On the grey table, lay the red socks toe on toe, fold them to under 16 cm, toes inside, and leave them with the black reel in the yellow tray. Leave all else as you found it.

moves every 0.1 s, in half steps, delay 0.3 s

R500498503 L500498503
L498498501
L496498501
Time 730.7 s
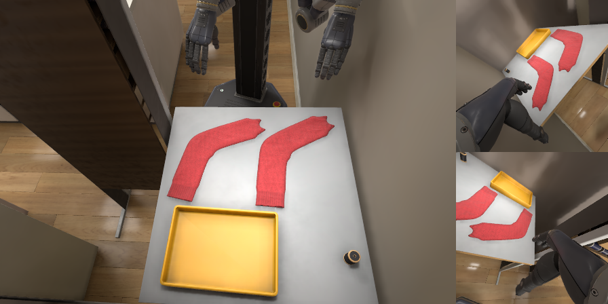C560 R475647422500600500464500407096t515488623i521606624m504606625r487607622l472604602e482649503 L563650417500600500536500593096t515512623i521394624m504394625r487393622l472396602e565658486

L489498499497502500500
L483496496497504500500e491502492
R497500503 L479496494497506500500e488502486
L472496492497506500500e487502488
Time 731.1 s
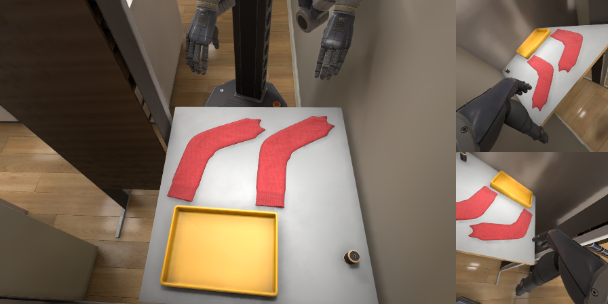C560 R475647422500600500464500407096t515488623i521606624m504606625r487607622l472604602e482649503 L562650416500600500536500593096t515512623i521394624m504394625r487393622l472396602e566658485

L467494492496508501500e485502486
L462494493497508503500e483504486
L458496494497508503500e478504487
R500498503 L455498494497510500500e475502490
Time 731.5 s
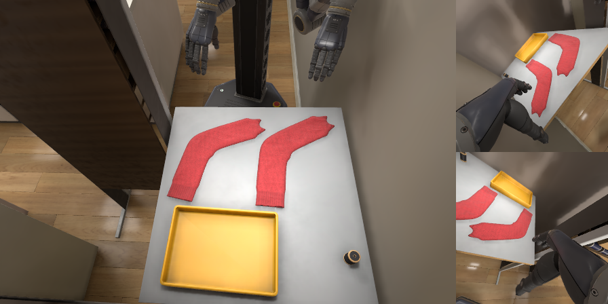C560 R475647422500600500464500407096t515488623i521606624m504606625r487607622l472604602e482649503 L557649414500600498540502591096t515512623i521394624m504394625r487393622l472396602e563659483

L451498495497512500500e474502491
L449500499497512503500e473504494
L447502503500510503500e473504497
L450502506498510501500e475502498
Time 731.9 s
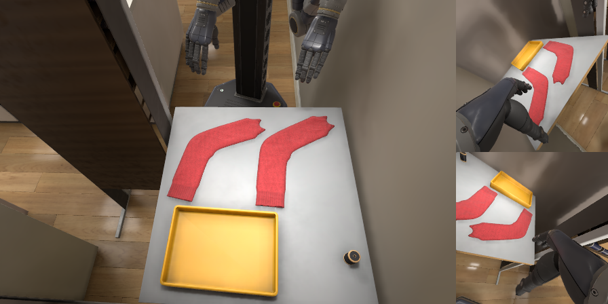C560 R475647422500600500464500407096t515488623i521606624m504606625r487607622l472604602e482649503 L548649412499600496547504588096t515512623i521394624m504394625r487393622l472396602e558660481

L450502509500512500500e474502504
L452504512500512500500e478502506
L455506515501510502500e479502510
L459508517503510500500e482502510
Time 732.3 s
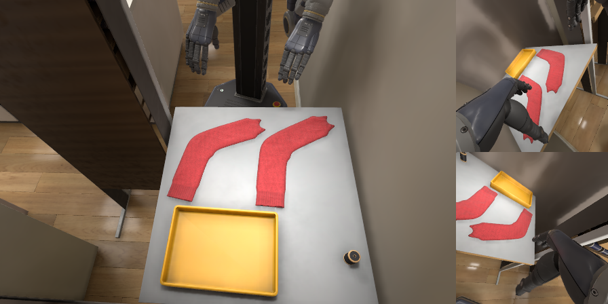C560 R475647422500600500464500407096t515488623i521606624m504606625r487607622l472604602e482649503 L536649412497600495555505584096t515512623i521394624m504394625r487393622l472396602e552660480

L462508517502510499500e485500510
L466508516502508499500e486502512
L470506518502508499500e489502509
L476506518502508499500e492500509
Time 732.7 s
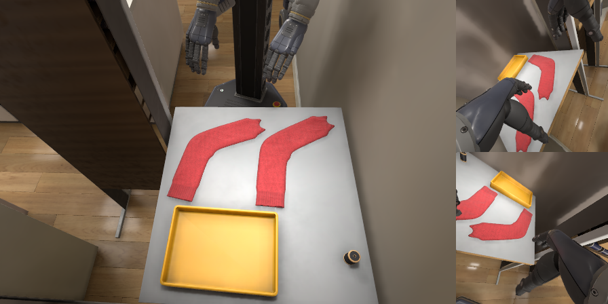C560 R475647422500600500464500407096t515488623i521606624m504606625r487607622l472604602e482649503 L527651415497600497561504579096t515512623i521394624m504394625r487393622l472396602e548661482

L481506514502506499500e495500510
L484504512500504497500e498500507
L488502510500504497500e498500504
L492500509
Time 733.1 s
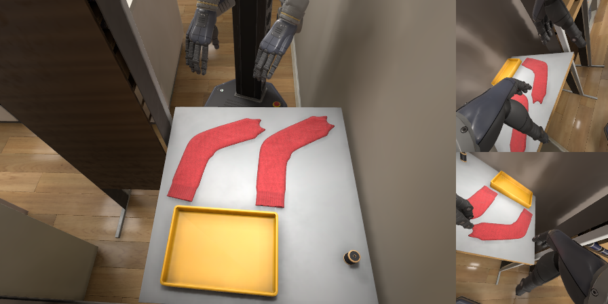C560 R475647422500600500464500407096t515488623i521606624m504606625r487607622l472604602e482649503 L521653419498600499566502575096t515512623i521394624m504394625r487393622l472396602e545661484

L497500505
hold
hold
hold
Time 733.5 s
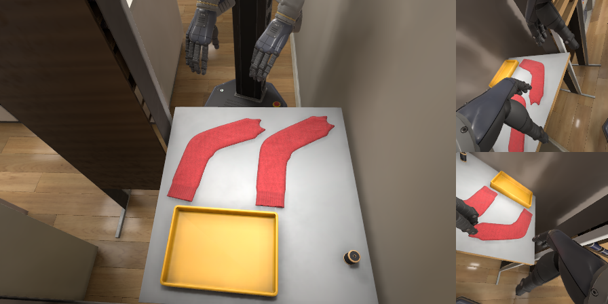C560 R475647422500600500464500407096t515488623i521606624m504606625r487607622l472604602e482649503 L519653420499600499568501574096t515512623i521394624m504394625r487393622l472396602e545661486

hold
L498498504
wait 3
R492498491500502500500t500507501i500493501m500492500r500493500l500495503
R483498475498504501500t500512501i500488501m500488500r500488500l500491505
R469500452497508500500t500512501i500487501m500488500r500488500
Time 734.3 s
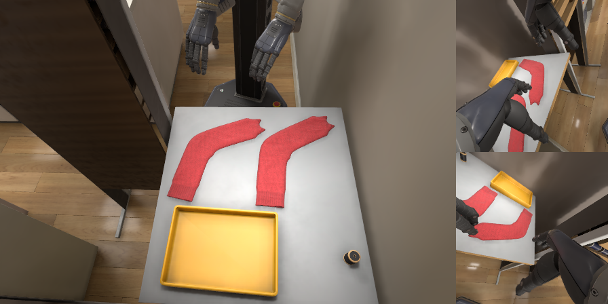C560 R475647422500600500464500407096t515488623i521606624m504606625r487607622l472604602e482649503 L519653420499600499568501574096t515512623i521394624m504394625r487393622l472396602e545661486

R459500435496510501500t500512500i500489500m500488500r500488500l501490504
R455498427496512501500t500512500i500489500m500488500r500488500l501490503
R458498430496512501500t500513500i500489500m500488500r500488500l501491502
R468498448496508501500t500513500i500489500m500488500r500488500l500487501
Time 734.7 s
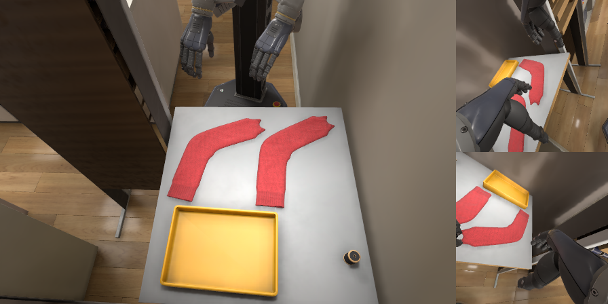C560 R470647414500600499460499409078t515500624i521593626m504594625r488595622l472596607e482647499 L519653420499600499568501574096t515512623i521394624m504394625r487393622l472396602e545661486

R479498470496504501500t500511500i500489500m500489500r500489500l500489500
R490498488498502501500t500507499i500496499m500498499r500495500l500494500
Rt500499500i500497500m500497500r500497500
Rt500501500i500498500r500498500l500498500
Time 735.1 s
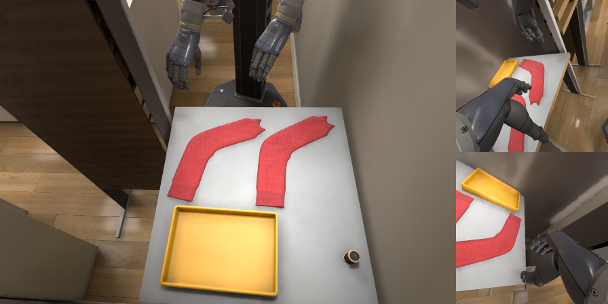C560 R462647400499600497453497412049t515515624i521579626m504579625r488580622l473581610e481642489 L519654420499600499568501574096t515512623i521394624m504394625r487393622l472396602e545661486

Rt501513498i500491499m500494499l500498500
Rt500502500i500499500m500498500
Rt500507499i500496500m500497500
Rt499494501i500504501m500501501
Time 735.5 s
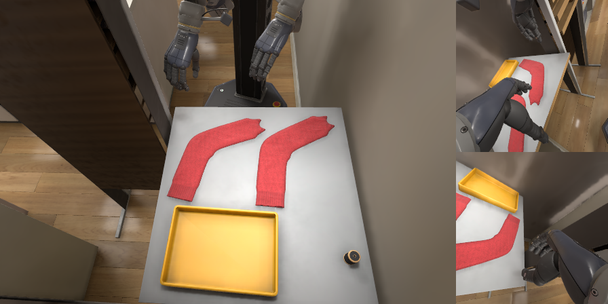C560 R461647399498600497453496412041t515518624i521574625m504575625r488575622l473577609e481641487 L519653420499600499568501574096t515512623i521394624m504394625r487393622l472396602e545661486

R500498506i500502500
hold
hold
hold
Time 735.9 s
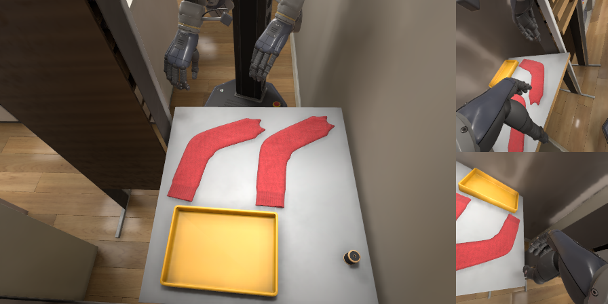C560 R461647399498600497453496412033t515523624i521571626m504573625r488574622l473576609e481641487 L519653420499600499568501574096t515512623i521394624m504394625r487393622l472396602e545661486

B501500501
B507501508
B518502522
B530503538
B541505550
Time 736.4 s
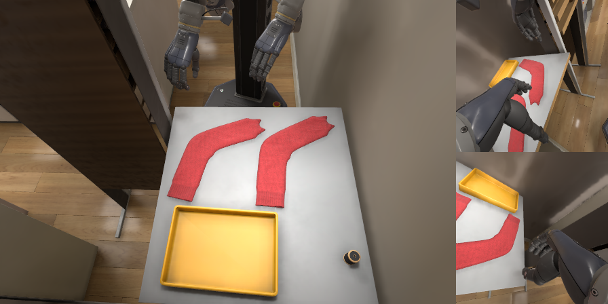C560 R462646399498600497453496412038t515520624i521573625m504573625r488574622l473576609e481641487 L519653420499600499568501574096t515512623i521394624m504394625r487393622l472396602e545661486

B548507558
B550507562
B549507561
B545506556
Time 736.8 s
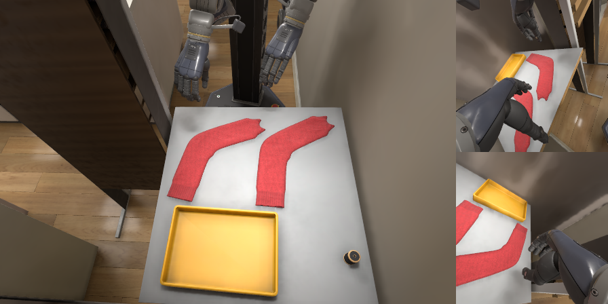C560 R472646384498600496462496407038t515520624i521573625m504573625r488574622l473576609e482641473 L527653411499600499559501580096t515512623i521394624m504394625r487393622l472396602e546661478

B537505547
B526504535
B515502519
hold
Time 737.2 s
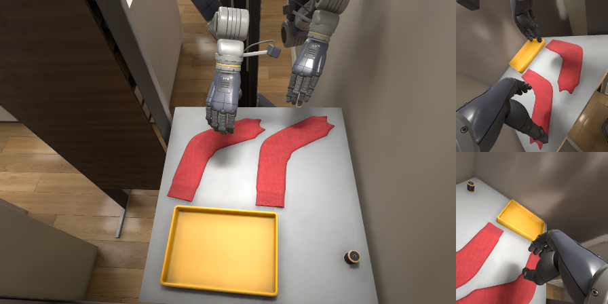C560 R495647358499600497480496402038t515520624i521573625m504573625r488574622l473576609e488641449 L543654395499600499543501590096t515512623i521394624m504394625r487393622l472396602e550661466

L495496507
hold
hold
hold
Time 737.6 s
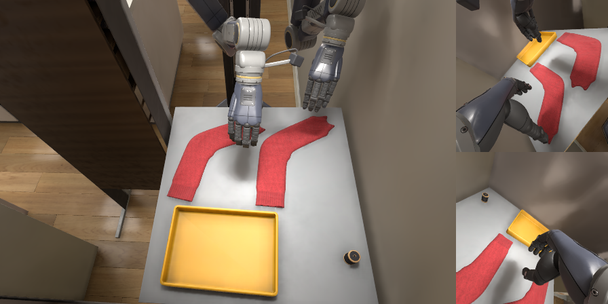C560 R505647350499600496487496401038t515520624i521573625m504573625r488574622l473576609e492641440 L551654390499600499537501593096t515512623i521394624m504394625r487393622l472396602e552661462

hold
hold
hold
R483506499 L487504503500502500500t500497501i500503501m500503500r500503500l500502501
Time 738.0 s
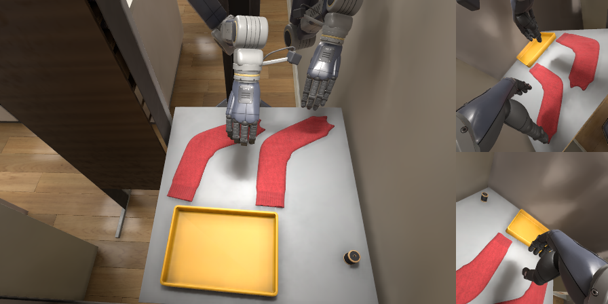C560 R504647351499600496487496401038t515520624i521573625m504573625r488574622l473576609e491641440 L550653391499600499537501593096t515512623i521394624m504394625r487393622l472396602e552661462

R467518492500502500500 L474514501500504500500t500489501i500511501m500512500r500512500l500509504
R445534482500504500500 L456524498500508500500t500488501i500511501m500512500r500512500
R424546473499504498500 L438532498500512500500t500488500i500512500m500512500r500512500
R414550471499504498500 L431536499499514498500t500489500i500511500m500512500r500512500l501506503
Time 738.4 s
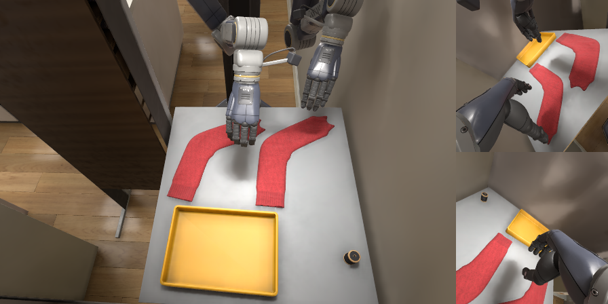C560 R503647350499600496487496401038t515520624i521573625m504573625r488574622l473576609e491641440 L550654391499600499538501593096t515512623i521395624m504394625r487394622l472396602e552661462

R413550473499504498500 L431538499497514500500t500488500i500511500m500512500r500512500l501513503
R413552473498504501500 L431538499498512501500t500487500i500511500m500512500r500512500l501519503
R413552473498506501500 L431538499498512501500t500488500i500511500m500512500r500512500
R414552471499506498500e477508491 L432538498498514501500t500501500i500501500m500501500r500505500l500504500
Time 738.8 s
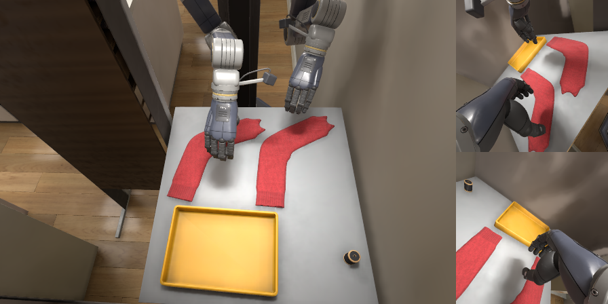C560 R488657345499600496484496401038t515520624i521573625m504573625r488574622l473576609e484646439 L538661390500600499545501589072t515497624i521410626m504410625r488409622l472405607e551661469

R415552473499504498500 L433538500500514500500t500492499i500505499m500502499r500505500l500502500
R421552473498504501500 L431542499500516500500t500499500i500504500m500503500
R429552477498506501500 L432548498498516501500t500496500
R447558485 L448556498498510501500t500499500i500501500m500500501
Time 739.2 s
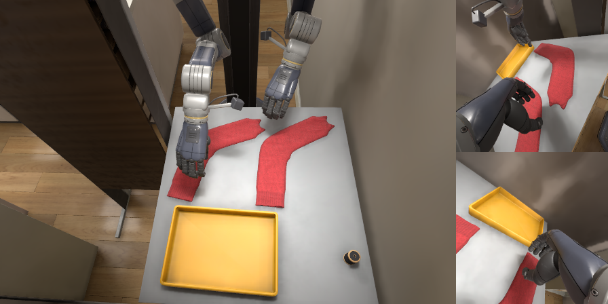C560 R469669338500600496480496402038t515520624i521573625m504573625r488574622l473576609e477649437 L522670389499600499554501584046t515484625i521423626m504423625r488424622l473423610e552660474

R469560492 L467560502t501484497i500507498m500503499
R487552498 L484554503t500498500i500501500m500501500
R498542501 L497544503t500494499i500504500m500504499
R500532503 L501532502t499507501i500497501m500500501
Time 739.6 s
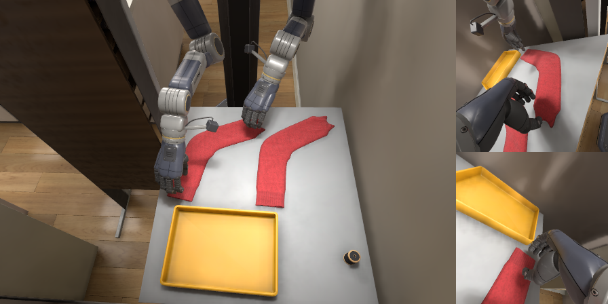C560 R454681333499600496477496403038t515520624i521573625m504573625r488574622l473576609e472650435 L508681389499600499563501578041t515482624i521426626m504425625r488426622l473424610e553660474

R500520503 L501522502
R500510500 L501510502m500499500
Rt501501500 Lm500499500
R498510501500500500500 Lt500504501i500498500
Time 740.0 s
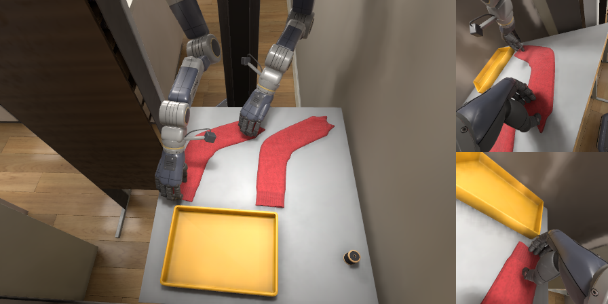C560 R452691332499600495477495403038t515520624i521573625m504573625r488574622l473576609e470652436 L506691389499600499563502578032t515475623i521429625m504428625r488426622l473424610e554660477

hold
Lt500504501i500497500
Lt500505501
Rt502502501 Li500498501m500499501
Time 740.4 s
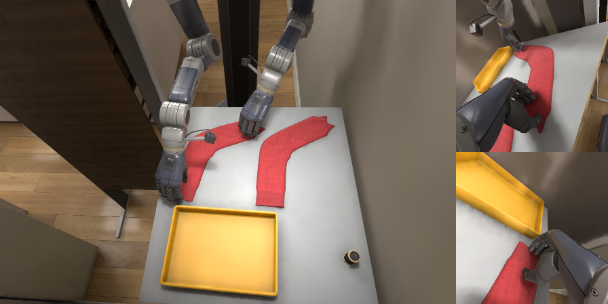C560 R452691332499600495477495403039t514519624i521573625m504573625r488574622l473576609e470651436 L506692389499600498563502578035t515477624i521428625m504427625r488426622l473424610e554659477

Lt500505501
Rt501504500i500496500m500495500r500496500l500497500 Lt500499501i500503501m500503501r500504500l500502500
R501508504t501506500r500495500l500496500 L500506500t500497500i500506500m500505500r500505500l500503500
R501506507i500496500m500494500r500495500l500496500 L499504498t500496500i500507500m500506500r500505500
R501504507i500496500m500494500r500495500l500496500 L497504497t500495500i500508500m500506500r500505500l500504500
R501504507t500505500i500496500m500494500r500495500l500495500 L496504498t500495500i500507500m500506500r500505500
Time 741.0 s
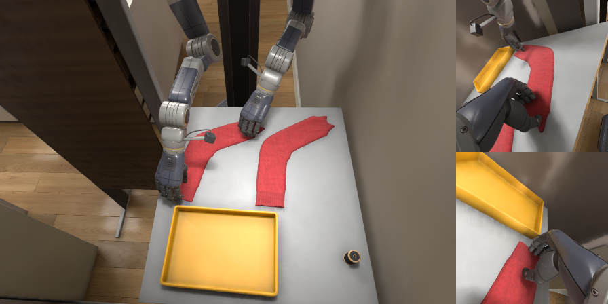C560 R452691332499600495477495403036t515520625i521571625m504571626r488572622l473574609e470651436 L506692389499600498563502578035t515478625i521427626m504428626r488428622l473425610e554660477

R501504507t500505500i500496500m500494500r500495500l500495500 L497504500t500495500i500507500m500506500r500505500l500504500
R502504509t500505500i500495500m500494500r500495500l500495500 L497504500t500495500i500508500m500506500r500505500l500505500
R502506509t500505500i500496500m500494500r500495500l500495500 L497504497t500495500i500508500m500506500r500505500l500505500
R501504507t500505500i500495500m500494500r500495500l500494500 L497504497t500495500i500508499m500506500r500505500l500506500
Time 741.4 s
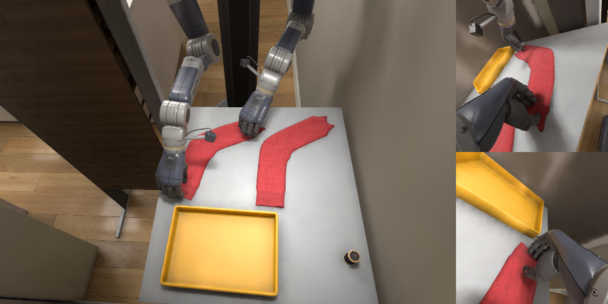C560 R452691333499600495477495403025t515525625i521566625m504564626r488565622l472569609e469652437 L505692388499600498563502578022t515473625i521436626m504436626r488434622l473429610e554660476

R501504507t500505500i500495500m500494500r500495500l500494500 L497506500t500495500i500509499m500506500r500505500l500506500
R501504507t500505500i500495500m500494500r500495500l500494500 L497504500t500495500i500508499m500506500r500505500l500506500
R501504507t500505500i500495500m500494500r500494500l500494500 L497504500t500494500i500507499m500505500r500505500l500506500
R501504507t500506500i500495500m500494500r500494500l500494500 L496504498t500494500m500506500r500505500l500506500
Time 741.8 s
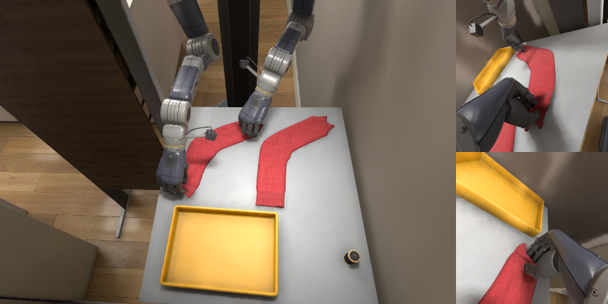C560 R452691334499600495477495403013t515531625i521561625m504557626r488559622l472562609e469653438 L505692387499600498563502578009t515468625i521445626m504444626r488440622l472435610e554660475

R501504510t500506500i500495500m500494499r500494500l500494500 L496504498t500493500i500504499m500506500r500506500l500506500
R501502507t500506500i500495500r500494500l500494500 L497502497t501489497i499506498m500503499r500508500l500509499
R506490500t500507500i500494500l501495500 L503490495t503474490i498514494m500506496
R512474492t500508499i500494499m500498499 L511472491t505462482i497520490m501510494
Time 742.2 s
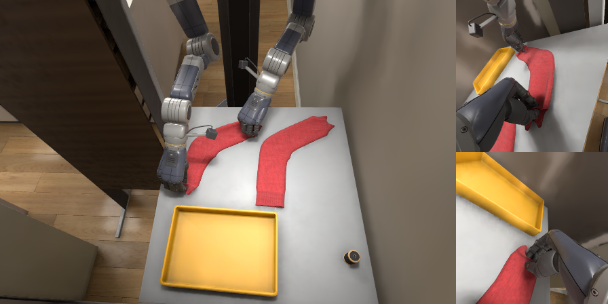C560 R453691335499600495477495403002t515536625i521555626m504550626r488553622l472555610e469653439 L504692386499600498563502578001t515465626i521450626m504450626r488446622l472443610e554660474

R522446483t501511497m500496498e526480475 L520444483t506460480i498522489m501512494
R531422478t503525490i499488495m501492496 L530424479t506461480i499523489m501511494
R545418482t504536482i498481491m502488494 L542420487499500498500
R557428493t505539479i497479490m502487493 L552428499499500496500
